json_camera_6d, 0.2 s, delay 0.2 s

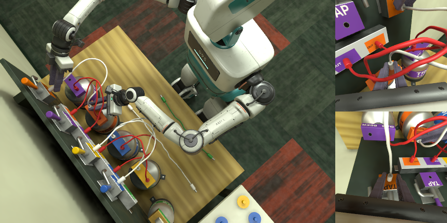R -469 -108 1052, -40 69 60, 62 69 -38, 32. L -347 -24 1162, -83 18 53, -5 -97 24, 16. Base. Camera 1354, 0 -23 -97
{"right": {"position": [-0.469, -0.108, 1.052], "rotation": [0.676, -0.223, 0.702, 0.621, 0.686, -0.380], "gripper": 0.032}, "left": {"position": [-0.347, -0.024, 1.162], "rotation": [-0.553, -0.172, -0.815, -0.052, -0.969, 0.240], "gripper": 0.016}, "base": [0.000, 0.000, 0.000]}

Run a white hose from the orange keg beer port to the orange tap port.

{"right": {"position": [-0.474, -0.106, 1.054], "rotation": [0.679, -0.225, 0.699, 0.620, 0.686, -0.382], "gripper": 0.032}, "left": {"position": [-0.346, -0.022, 1.167], "rotation": [-0.553, -0.162, -0.817, -0.056, -0.972, 0.230], "gripper": 0.000}, "base": [0.000, 0.000, 0.000]}
